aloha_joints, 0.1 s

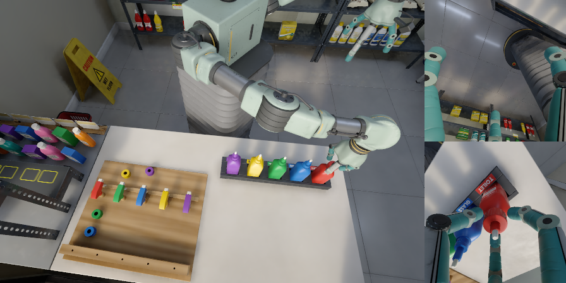R joints 95 7 -107 50 -105 98 -133, 638 -77 164, -1 0 -100, 81 -59 -1, 41, tips 0 -29 146, 25 14 146, -25 15 146. L joints 126 39 -98 99 -104 125 -73, 451 201 416, 0 0 -100, 0 -100 0, 142, tips 0 82 147, 71 -41 147, -71 -41 147. Torso joints 460. Base. Camera 526 -591 879, -34 34 -88, 72 69 -1
[2.199, 0.678, -1.713, 1.721, -1.817, 2.179, -1.279, 1.00, 0.000, 0.082, 0.147, 0.071, -0.041, 0.147, -0.071, -0.041, 0.147, 1.659, 0.131, -1.862, 0.872, -1.838, 1.702, -2.319, 0.29, 0.000, -0.029, 0.146, 0.025, 0.014, 0.146, -0.025, 0.015, 0.146, 0.460, 0.000, 0.000, 0.000]

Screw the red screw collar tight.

[2.199, 0.678, -1.713, 1.721, -1.817, 2.179, -1.279, 1.00, 0.000, 0.082, 0.147, 0.071, -0.041, 0.147, -0.071, -0.041, 0.147, 1.668, 0.130, -1.880, 0.872, -1.816, 1.688, -2.668, 0.29, 0.000, -0.028, 0.146, 0.025, 0.014, 0.146, -0.025, 0.015, 0.146, 0.460, 0.000, 0.000, 0.000]
